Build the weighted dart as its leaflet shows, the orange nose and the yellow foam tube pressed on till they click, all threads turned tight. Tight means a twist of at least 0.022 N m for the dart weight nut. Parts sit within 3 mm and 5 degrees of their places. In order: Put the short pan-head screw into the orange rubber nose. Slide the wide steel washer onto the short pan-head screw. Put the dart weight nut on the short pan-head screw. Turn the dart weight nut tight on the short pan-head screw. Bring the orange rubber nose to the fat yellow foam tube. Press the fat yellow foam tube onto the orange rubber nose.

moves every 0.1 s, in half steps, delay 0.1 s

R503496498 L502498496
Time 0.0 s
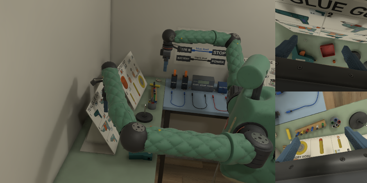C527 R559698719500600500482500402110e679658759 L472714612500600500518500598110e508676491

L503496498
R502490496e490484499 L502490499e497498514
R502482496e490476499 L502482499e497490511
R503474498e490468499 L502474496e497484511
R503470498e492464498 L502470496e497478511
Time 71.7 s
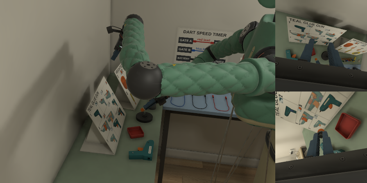C527 R522723628421551466522576562009e643676744 L479639603456582537520469593034e512599459

R490468485541456536500 L535568488556486526500e532604426
R492468484541456536500 L542574484556490515500e537608430
R491466482540454538500 L545582481559498504500e543588433
R492466479541452543500 L551586480560510491500e550566429
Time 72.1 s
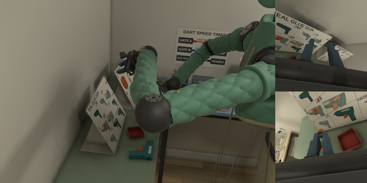C527 R520717625422542454480553582009e639667747 L486654601441554560519438576034e519618443

R492464479544446548500 L558592483560524479500e557568425
R493464478542444552500 L557586486552538474500e560584434
R495462480537444555500 L551572487545546477500e558590450
R495464480534442562500 L548566487541552479500e549580465
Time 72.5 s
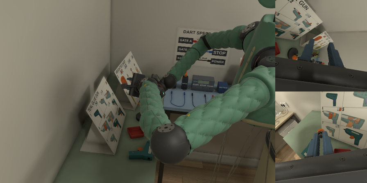C527 R518709621430531435435510575009e633658750 L498673598463531587519410540034e531634428

R495464480531442565500 L543556490537554484500e527558490
R496464482524444570500e499550479 L540550492533554489500e508544509
R498464482518446571500 L538546493528552492500
R500464481515446580500 L535542499523540495500
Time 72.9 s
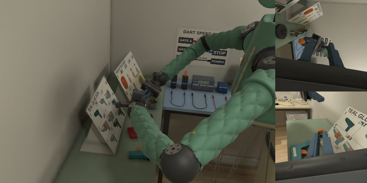C527 R516702617451517415418459539009e632660749 L507685596502509600518402508034e539647423

R498462482510446588500e483594450 L530536510515524498500
R497460480506456581500e471578450 L522524524507512500500
R495458480502470564500e465554458 L513508537
R496470486501484539500 L506498529
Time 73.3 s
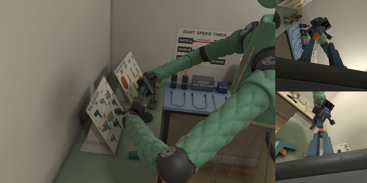C527 R515694613478502403448415510009e631676741 L513692599518500598517401496034e537654428

R499486494501494516500 L505496511
hold
hold
hold
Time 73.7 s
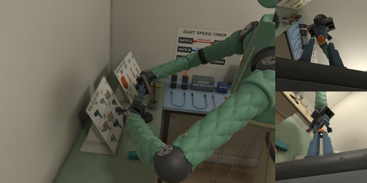C527 R515692612482500402459409507009e628680738 L513692602518500598517402497034e536656431

hold
hold
R501500497 L502496499
L503496498
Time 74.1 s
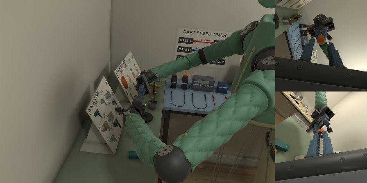C527 R515692612482500402459409507009e628680738 L513692602518500598517401497034e536656431

hold
hold
hold
R502496499
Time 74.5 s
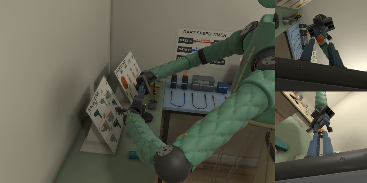C527 R515692612482500402458409507009e628680738 L513692602518500598517402497034e536656431

L502498503
L504498514
L507498522
L507498526
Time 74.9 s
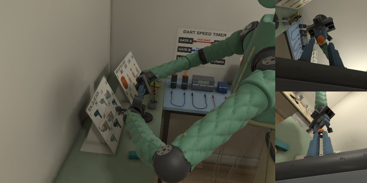C527 R515692612482500402458409507009e628680738 L514692604518500598517402497034e535656432

L506498525
L504498518
L505498511
hold
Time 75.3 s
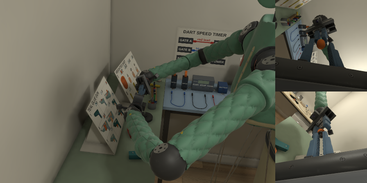C527 R514692612482500402458409507009e628680738 L514692610518500598517402497034e533658437

hold
L502496496500500500497
hold
L501498497500500500497
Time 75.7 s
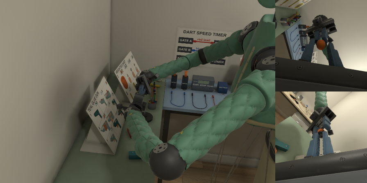C527 R515692612482500402458409507009e628680738 L514692610518500598517401497031e533658437

hold
L503496498500500500497
L503496498
L503498498500500500497
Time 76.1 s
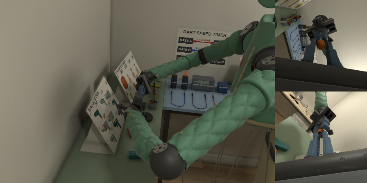C527 R515692612482500402458409507009e628680738 L514692610518500598517401497026e533658437

hold
L501498497500500500497
L501496497
L502496499500500500497
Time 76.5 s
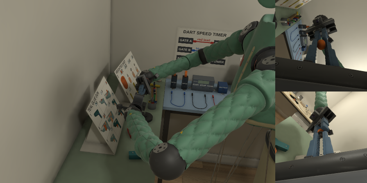C527 R515692612482500402458409507009e628680738 L514692610518500598517401497020e533658437

hold
hold
hold
hold
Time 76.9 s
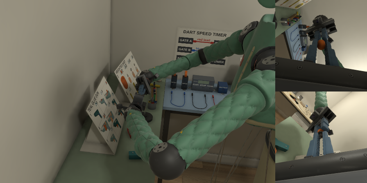C527 R515692612482500402459409508009e628680738 L514692610518500598517401497019e532658437

hold
L503496498
hold
hold
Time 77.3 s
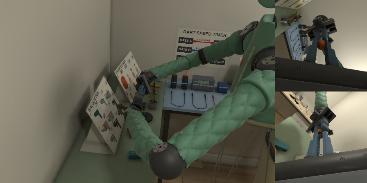C527 R515692612482500402459409508009e628680738 L514692610518500598517401497019e532658437

R502498496492500453500 L503496498510500546500
R502498496483500409500e469462515 L503496498519500592500
R501498497480500392500 L503496498521500609500
R501498497480500392500 L503496498520500608500
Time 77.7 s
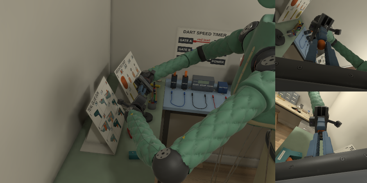C527 R515692612482499402424436514009e626676740 L515692610518500598557418490019e535662436

R501498497482500391500e465452512 L503496498523500608500
R501498497481500390500 L503496498523500608500
R501498497481500390500e462450512 L503496498521500609500
R501500497482500391500 L504496500521500609500
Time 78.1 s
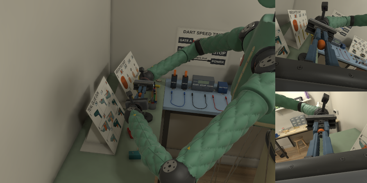C527 R515692612482499402403514518009e621666744 L514692610518500598598487482019e542673436

R501498497481500390500 L504496500522502611500
R501498497481500390500e463454504 L504496500521502609500e539566521
R501498497482500391500 L503494498523500608500
R500498496482500391500 L503496498523500608500
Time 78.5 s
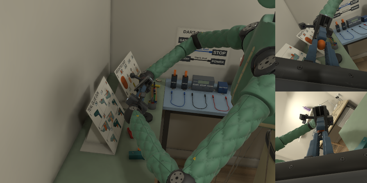C527 R515692612482499402445583509009e616656746 L514692610518501598574565486019e549685437

R500500496482500391500e460454499 L503496498523500608500
R499498498481500390500 L504496500521500609500
R499498498481500390500 L504496500521500609500
R500498496481500390500e456450494 L503496498523502608500
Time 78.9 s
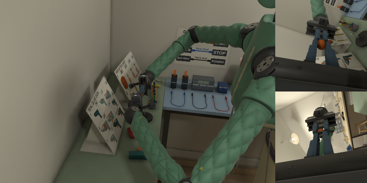C527 R515692612482499402523597495009e610645747 L514692610518501598502600499019e558697441

R500498496482500391500 L505496497523502608500
R500498496483500393500 L505496497522500607500
R501498497481500390500e459450490 L504496500522500611500
R501498497481500390500 L504496500522502611500
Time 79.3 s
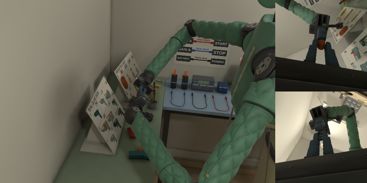C527 R515692612482500402587547484009e603635747 L514692610518501598428569512019e567708447

R498496497480500392500 L503496498522502607500
R500498496481500390500e450450480 L503496498523500608500
R501498497482500391500 L503496498523500608500
R500496496481500394500e449448475 L503496498522502607500
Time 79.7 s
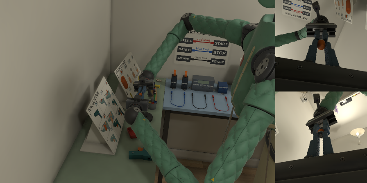C527 R515692612482500402592466483009e596624745 L514692610518500598402492517019e576718454

R500498496481500394500 L503496498522502607500
R501498497480500392500 L503496498522500607500
R501498497482500398500e474484485 L503496498520500601500e514518527
R502496496485500415500e496516498 L503496498517500584509e511516529
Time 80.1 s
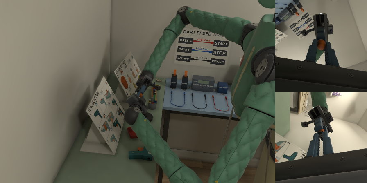C527 R515692612482500402539408493009e588613741 L514692610518500598439422511019e583725461

R502498496490500450500e502522499 L504496500511500552500e506512525
R503498498497500483500
hold
R500496496503500508500 L500498496497500492500
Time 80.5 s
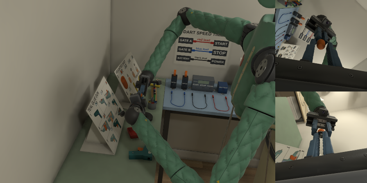C527 R515692612482500402508400498009e589615742 L515692610518500598466406506028e585727464

R501498494510500546500 L500498496490500454500
R502498496516500587500 L501496497484500413500
R503498498519500606500 L503496498481500394500
R502496499520500608500e524550509 L503496498481500394500
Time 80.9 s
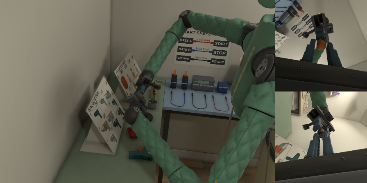C527 R514692611482500402550414491009e593620744 L515692610518500598430430513028e582725461

R502496499520500608500 L503498498480500392500
R502496496520500608500 L502498496479500391500
R502498496521502609500 L501498497481500390500
R502498499521502609500e522550501 L501496497481500390500
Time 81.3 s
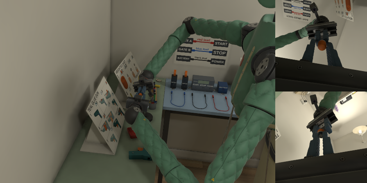C527 R514692611482501402596479482009e600630746 L515692610518500598402505518028e576718454

R502498499521500609500 L502496496479500391500
R502496499521500609500 L502498496479500391500
R503496498520500608500 L502498496480500392500
R503498498520500608500e519552493 L502496499480500392500
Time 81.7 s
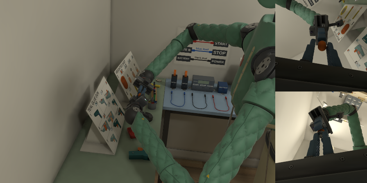C527 R514692612482501402579559486009e607641747 L515692610518500598439578511028e568710447

R501498497519500606500 L501496497479500395500
R501498497520500608500 L502498496480502392500
R502498496519500610500e517552489 L502498496479502391500
R503496498518500609500 L503498498480500392500
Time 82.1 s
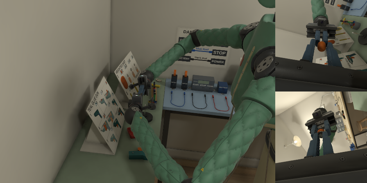C527 R514692612482500402511599498009e613651746 L515692610518500598515599498028e560699442

R502496496519500610500 L501496497479500391500
R502496496520502608500 L503498498478500393500
R503496498519502606500e516550483 L502496496478500393500
R503498498520500608500 L502496496480500392500
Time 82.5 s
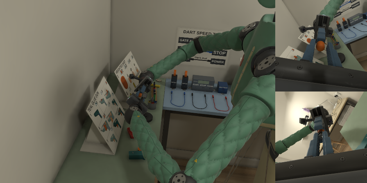C527 R514692612481500402435575512009e619662745 L515692610518500598583554485028e551687438

R501498497520500608500 L501498497480502392500
R501498497520500608500 L502498499480502392500
R502498496520500608500e513552475 L502496499478500393500
R503498498520500608500 L502496496478500393500
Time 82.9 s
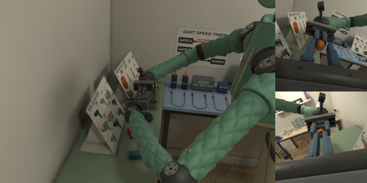C527 R514692612482499402402501518009e624673741 L515692610518500598595474482028e543676436

R503496498520500608500 L502496496480500392500
R502496496520500608500e513556468 L503498498481500394500
R502496496519500599500 L503498498482502403500
R501498497516500587500 L501498497483502416500e474464511
